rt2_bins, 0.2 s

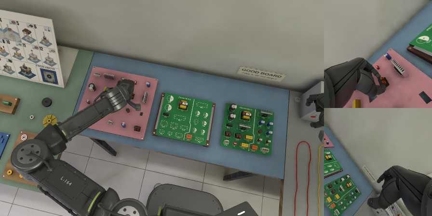R 439 -199 356, 0 0 -100, 97 26 0, 29, tips 13 10 104, 12 68 105, 6 37 63, -8 34 56, -18 32 50. L 502 353 43, 0 0 -100, -100 -1 0, 10, tips 13 -23 104, 13 -55 105, 5 -36 60, -8 -34 53, -18 -33 49. Base. Camera 152 145 1009, 31 7 -95, 22 -98 0

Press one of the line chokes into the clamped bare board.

0 128 128 128 128 128 128 162 128 128 128 128 128 128 128 128 128 128 128 128 128 128 128 127 126 145 128 128 125 255 128 127 128 128 129 128 128 128 127 128 128 128 128 128 127 128 128 128
